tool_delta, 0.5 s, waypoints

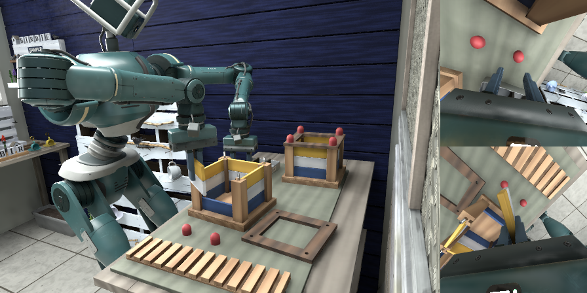R -77 280 757, 0 100 -1, -93 0 -37, 8. L 54 386 1072, 0 100 0, -93 0 37, 43. Base. Camera 451, -2 27 96, 100 6 0

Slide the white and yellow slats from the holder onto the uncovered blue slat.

R461434464500500436492 L500500500 B500500500
